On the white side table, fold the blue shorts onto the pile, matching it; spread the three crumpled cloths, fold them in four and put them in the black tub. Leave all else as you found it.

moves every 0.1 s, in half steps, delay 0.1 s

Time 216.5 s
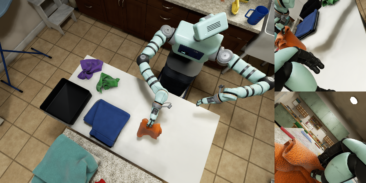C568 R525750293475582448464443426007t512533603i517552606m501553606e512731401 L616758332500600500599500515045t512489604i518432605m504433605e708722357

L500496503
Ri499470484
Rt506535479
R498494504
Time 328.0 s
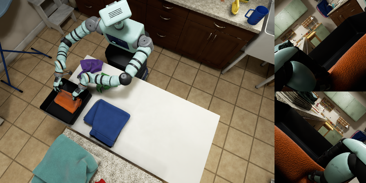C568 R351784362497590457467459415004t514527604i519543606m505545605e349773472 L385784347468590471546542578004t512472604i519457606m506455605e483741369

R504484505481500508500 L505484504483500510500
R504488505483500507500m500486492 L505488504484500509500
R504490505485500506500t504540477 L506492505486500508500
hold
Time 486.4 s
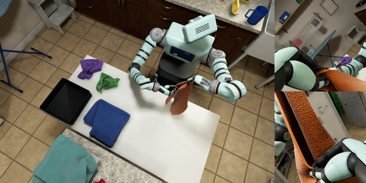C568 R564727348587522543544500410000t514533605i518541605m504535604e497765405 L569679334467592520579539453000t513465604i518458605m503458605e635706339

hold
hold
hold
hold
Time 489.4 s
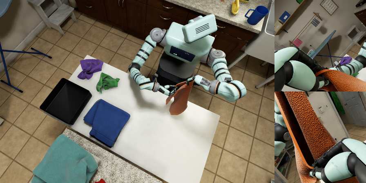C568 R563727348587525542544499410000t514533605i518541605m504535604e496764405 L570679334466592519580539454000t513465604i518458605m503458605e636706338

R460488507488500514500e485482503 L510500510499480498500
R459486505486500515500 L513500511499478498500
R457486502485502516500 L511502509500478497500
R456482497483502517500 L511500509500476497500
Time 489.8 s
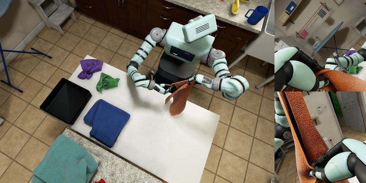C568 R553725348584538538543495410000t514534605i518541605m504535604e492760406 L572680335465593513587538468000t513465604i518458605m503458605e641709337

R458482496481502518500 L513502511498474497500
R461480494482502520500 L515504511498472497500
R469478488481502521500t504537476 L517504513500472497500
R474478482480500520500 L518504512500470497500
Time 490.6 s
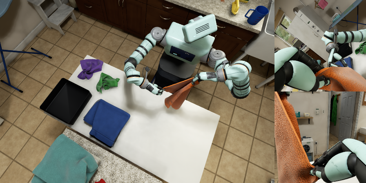C568 R541718337571568519546477414000t515536604i519542605m504535604e492744401 L578684338469595496595531509000t513466604i518458605m503458606e657708339

R496468451471498514500 L519508513499468491500
R499466447469498512500 L519510513499468491500
R503466446469498512500 L518510514500468490500
R510466449469498512500 L517510513500468490500t505464477
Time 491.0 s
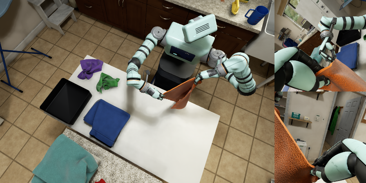C568 R540711325563577505551463422000t515536604i519542605m504535604e499734395 L583687340477597489591525532000t513466604i518458605m503458606e664704342

R514466455469498512500 L515508511499468491500
R518468460471498511500 L515506511499470491500
R523468464471500508500 L515504511500470493500
R528470467471502504500 L514504509500470493500
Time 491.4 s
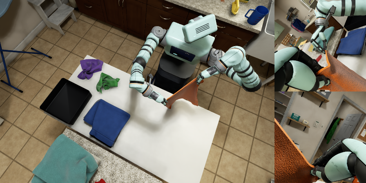C568 R544705314557581489556452432000t515536604i519542605m504535604e508725391 L587690342486598484583520553000t513466604i518458605m503458606e667698346

R537470469471502501500 L511504509500472493500
R544472466471500501500 L510504507498472494500
R551472465473500500500 L510504507498472494500
R554474469476502500500 L510502507500474493500
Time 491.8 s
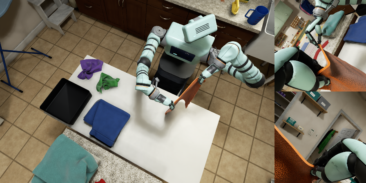C568 R555699304556577471556438445000t514536604i519542605m504535604e516721389 L590692343496598481569516571000t513466604i518458605m503458606e668692350

R553476471476502500500 L507502507500478493500
R554476473477502499500 L506502508498480494500
R550478476480502500500 L505500506499480496500
R543480481483500500500 L505500506499482496500
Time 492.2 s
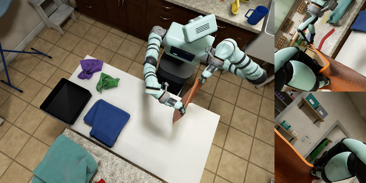C568 R566694297556572459556431455000t514536604i519541605m504535604e526715387 L592693343503598481557514581000t513466604i518458605m503458606e668688353

R526488491490500500500
hold
L498496504500500500500
hold
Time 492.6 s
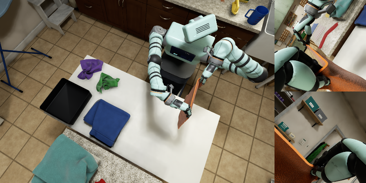C568 R569693296556571457556429456000t514536604i519541605m504535604e530712388 L592693343504598481555514582000t513466604i518458605m503458606e667686354

hold
hold
hold
L499496506
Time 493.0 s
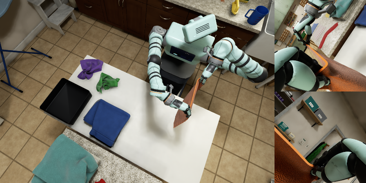C568 R569693296556571457556429456000t514536604i519541605m504535604e530712388 L592693343504598481556514582000t513466604i518458605m503458606e667686354

hold
hold
hold
hold
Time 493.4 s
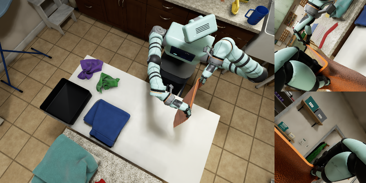C568 R569693296556571457556429456000t514536604i519541605m504535604e530712388 L592693343504598481556514582000t513466604i518458605m503458606e667686354

hold
R499516506 L506516501
R499536506 L508534497e514528485
R496546505 L505542496e513532483
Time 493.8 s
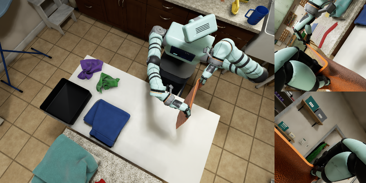C568 R569697296556571457556429456000t514536604i519541605m504535604e528718387 L593697343504598481556514582000t513466604i518458605m503458606e669689353

R489548508500498503500 L500544500
R476546518 L489544508501500502500
R463544524501496502500 L477544516502502503500
R452546530501496502500 L464546521501504502500
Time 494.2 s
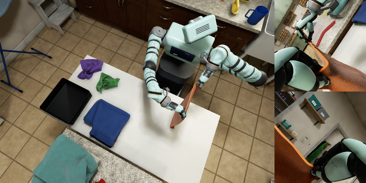C568 R564708298555572458557431457000t514536604i519541605m504535604e521731386 L591708343502598481556514582000t513466604i518458605m503458606e670693350

R448548530502496503500 L454546526501504502500
R447552529502496503500 L450550526502504503500
R448552528502496503500 L450552526502504503500
R448554528504496505500 L453552527502504503500
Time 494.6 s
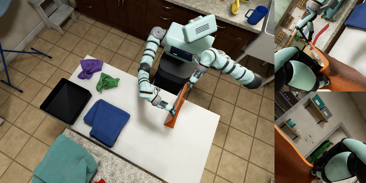C568 R551721304554574461560433457000t514536604i519541605m504535604e513744389 L579721349500598483558514580000t513466604i518458605m503458606e661695346

R447554529504496505500 L453552527502504503500e445522475
R448556530504496505500 L451554528502504503500
R445556530505496506500 L448556528501506502500
R442558529505496506500 L448556528501506502500
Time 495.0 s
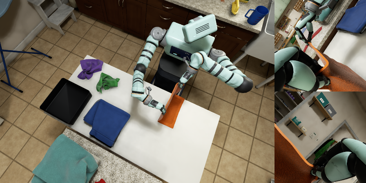C568 R539735310552578464564437456000t514536604i519542605m504535604e506753394 L568734354498599484561514578000t513466604i518458605m503458606e649698342

R442558529504496505500 L448556528502504503500
R443558531504496505500 L447556529502504503500
R442558532505496506500 L446556531502506503500
R442556532505496506500 L445556530502506503500e430548492
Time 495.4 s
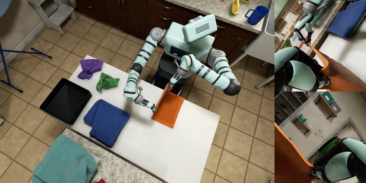C568 R528747316550580467567440456000t514536604i519542605m504535604e499760401 L558745360496599486563514576000t513466604i518458605m503458606e634703340

R443556531505496506500 L447556529502506503500e434552494
R442558529505496506500 L447556529e436552497
R445556530505496506500 L447554529502504503500e438550503
R445556530504496509500 L447552529502508503500e445558503
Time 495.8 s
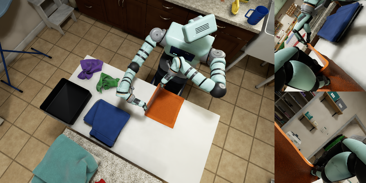C568 R515760322547583471571444456000t514536604i519542605m504535604e494765407 L545758366494599487566513574000t513466604i518458605m503458606e620713340

R447556529504496509500 L448552528502510503500e450560506
R448552528506498508500 L450550526504508505500
R448550528504498509500 L450548526504508505500
R450550526503496508500 L452548525504510505500
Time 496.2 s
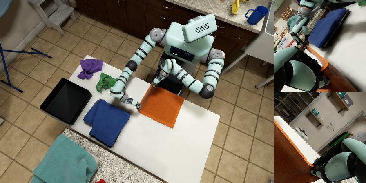C568 R502773328543587475575450456000t514536604i519542605m504535604e490767412 L533770372491599490570513570000t513466604i518458605m503458606e609724342

R452548525503496508500 L453546524504510505500
R454546526504498509500 L455544523504508505500
R456544524506498508500 L456540524504508505500
R458542523505498506500i495473483 L459536522502508503500
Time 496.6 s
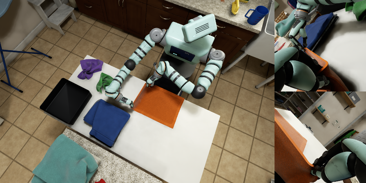C568 R490785334539590479578456456000t514537604i519542605m504535604e488767414 L521781378488599494574513566000t513466604i518458605m503458606e601735346

R459538522503498508500 L461536521502506503500
R464536521503498508500 L464534519502506503500
R467532519503498508500 L466530517501506504500
R470528517503498508500 L470526517501506504500
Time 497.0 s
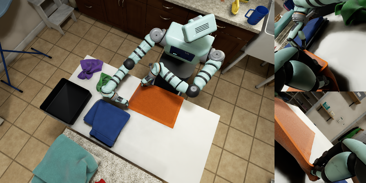C568 R481794338535592481581460456000t514537604i519542605m504535604e486765415 L512789382486599496577514563000t513466604i518458605m503458606e595742351

R475524516504498505500 L475522513502506503500
R488512511502498503500 L486512508
hold
hold
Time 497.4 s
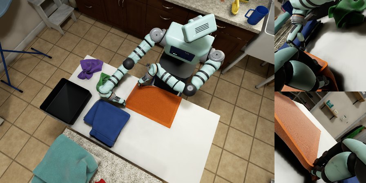C568 R478797340534593483582462457000t514537604i519542605m504535604e486763414 L509792383485599497578514561000t513466604i518458605m503458606e593745353

R506494501
hold
hold
Rt504533479i495474484m501491494 L502496503498502501500i496525485
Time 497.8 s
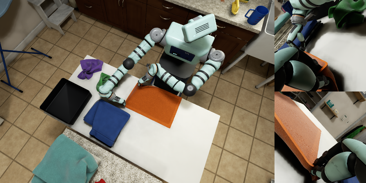C568 R478797340534593483582462456000t514537604i519542605m504535604e486763413 L509792383485599497578514561000t513466604i518458605m503458606e593745353

R504494502t502522488i497484492m500500498 L502494506t503476487i498514492m501505495
Rt499497498i499505499m499520503 L501494509498502501500t500503499i499491500m500487500
R502492503t498478501i500518500m500527502 L503494510500504503500t500523501i500477501m500476501
R502492503t498472501i500523499m499529501 L503494510t500528501i500475499m501478500
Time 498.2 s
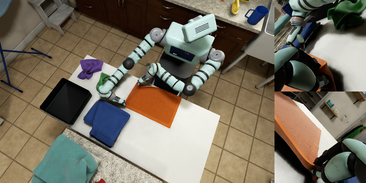C568 R477797340533593483582462457012t513528604i518551605m503554606e486762413 L509792385483599496579516559017t513474604i518445606m503443606e593746354

R502492503t499474500i499523498m501519499 L500496510498502501500t500526501i500479499m501482500
R501492504t500488500i499512500 L500496510497502502500t500511500i500490499m500492499
R497492507t500497500i499504500m501503500 L501494512i500497500
R496492508501500504500t500502501i500499501 L499494516500504503500t500499500i500501500
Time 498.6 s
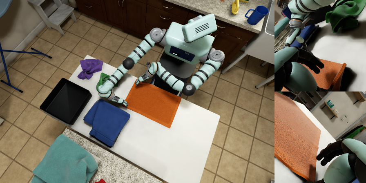C568 R476797340533593483582462457045t513510604i518568605m504567605e485761413 L508792387482598495579517558048t513491605i518430605m503431605e592746354

R493490510502500506500 L498494518500506503500
R488488514503500508500 L498494521497506502500
R483486515503500508500 L498492521497506502500
R488482514505500506500 L497492517498506504500
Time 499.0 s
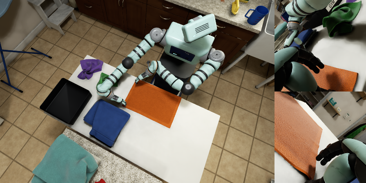C568 R473795342529595485584468456042t513512605i518567605m504567605e484760414 L507791392480598495582519554046t513490605i518431605m503431605e590746356

R494480512505500506500 L499490513500508503500
R501476509503500508500 L502486506500510497500
R506468508504500509500 L503480500501512492500
R510458507504500509500 L503472498501514492500
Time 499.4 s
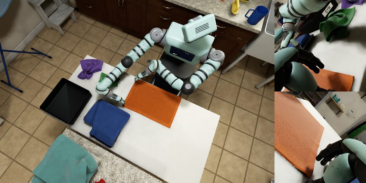C568 R471791344523597488585474455042t513512605i518567605m504567605e482760416 L507789393482598496586518548046t513490605i518431605m503431605e590744355

R513450508504500509500 L505464496501516492500
R516444508504500509500 L508460497501516492500
R517444507506500508500 L509460496501514492500
R512462503504500505500 L506474498
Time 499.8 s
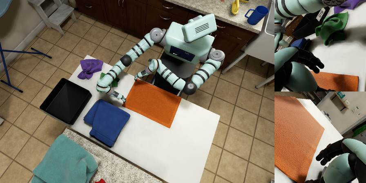C568 R474779345515598492587482454042t513512605i518567605m504567605e480758418 L508781392488599499592511538046t513490605i518431605m503431605e592738353

R507484503
L503496500
L503496500
L503496500500500500500
